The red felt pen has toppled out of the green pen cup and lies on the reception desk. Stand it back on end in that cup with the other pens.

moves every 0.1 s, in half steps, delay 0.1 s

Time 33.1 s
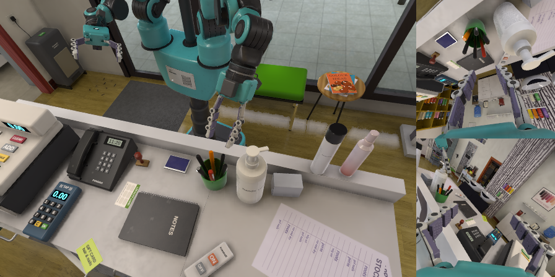C552 R400601428529507405413461470116e419526544 L498619352466583457582504442050e499529476

hold
hold
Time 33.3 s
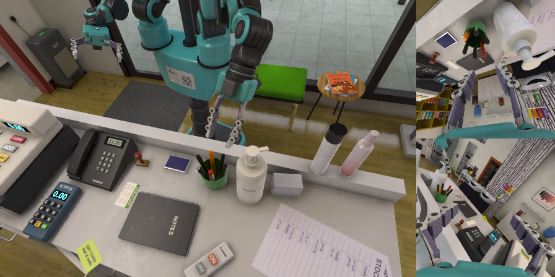C552 R400601428529507405413461470116e419526544 L498619352466583457582504442050e499529476

done
